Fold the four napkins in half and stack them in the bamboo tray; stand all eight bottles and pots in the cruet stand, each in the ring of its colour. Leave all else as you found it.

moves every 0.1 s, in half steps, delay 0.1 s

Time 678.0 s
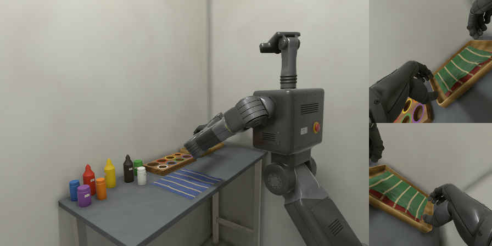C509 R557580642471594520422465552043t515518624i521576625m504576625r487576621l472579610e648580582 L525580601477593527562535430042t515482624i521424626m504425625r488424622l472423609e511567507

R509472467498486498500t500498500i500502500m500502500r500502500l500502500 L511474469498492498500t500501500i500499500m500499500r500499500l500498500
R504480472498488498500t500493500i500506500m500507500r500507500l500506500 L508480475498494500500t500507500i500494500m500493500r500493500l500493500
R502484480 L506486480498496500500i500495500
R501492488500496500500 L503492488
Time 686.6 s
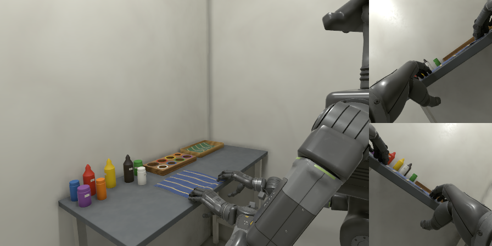C509 R543617500431561539447421531071t514504624i521589625m504590625r487590621l472592608e659605440 L511617460444561557542580457072t515496625i522410625m504409625r488410622l473412609e526587349

R513508493m500492499 L513508491i499508501m500509499
R513508493i500494501 L513508491
R513508493 L513508489
R513508493 L515508489i500508500
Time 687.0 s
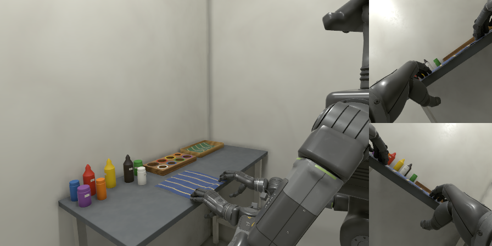C509 R545617499431561539447421530071t514504624i521590626m504590625r487590621l472592608e660605438 L512617459444560557542580457071t515496625i521410626m504410625r488410622l473412609e526588348

R513508493 L515508489
R511508493 L515508489m500509499
R511508493 L513508491
R511508493 L513508491
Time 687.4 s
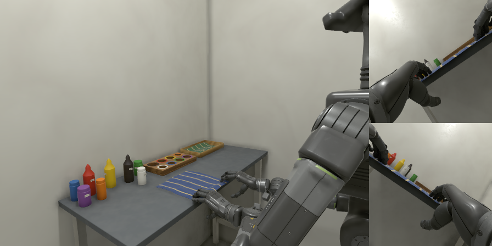C509 R546617498431561539447421530071t514504624i521590626m504590625r487590621l472592608e662605437 L514617457444560557542580457071t515496625i521410626m504410625r488410622l473411609e527588347

Ri500493500
R506508497
hold
Rm501492500 Lm501508499
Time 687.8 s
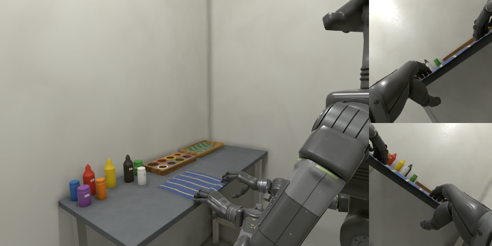C509 R547617497431561539447421530070t514504624i521589626m504589625r487590621l472592608e662605437 L515617457444560557542580457070t515496625i521411625m504411625r488410622l473411609e527588346

Li500508499
R504506498t501503500i500498500m500497500r500495500l500495501 L504506496i500502500m500503500r500504500l499500500
R504502498500500498500t501508500i500496500r500494500 L506502497t501493500i500504500m500503500r500506500l499503500
R502498498500500500500t501508500i500496500 L504498496t501492500l499502500
R500496498t500506500i500495500r500497500l500498500 L504496498500500500500l500500499
R500496500t500506500i500494500m500495500r500496500l500497500 L502496500t500494500i500506500m500505500r500504500l500500498
